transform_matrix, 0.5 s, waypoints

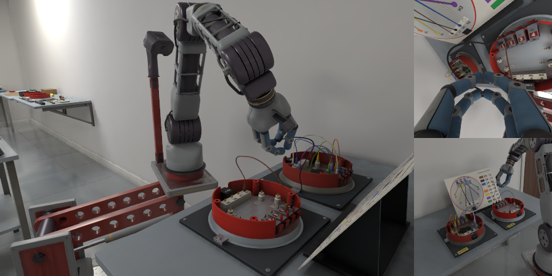R 416 -503 216, 54 29 -79, -84 9 -53, 0, tips 18 -8 147, 18 8 146, -18 6 146, -18 -8 147. Base. Camera 23 -1037 414, 34 90 -27, 93 -36 -2
matrix: 0.080 -0.840 0.536 0.416 -0.954 0.092 0.285 -0.503 -0.289 -0.534 -0.794 0.216; gripper: 0.000; thumb: 0.018 -0.008 0.147; index: 0.018 0.008 0.146; middle: -0.018 0.006 0.146; ring: -0.018 -0.008 0.147
base: 0.000 0.000 0.000

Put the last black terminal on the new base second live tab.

matrix: 0.587 -0.576 0.569 0.390 -0.796 -0.539 0.276 -0.460 0.148 -0.615 -0.774 0.220; middle: -0.018 -0.045 0.094; ring: -0.018 0.045 0.094
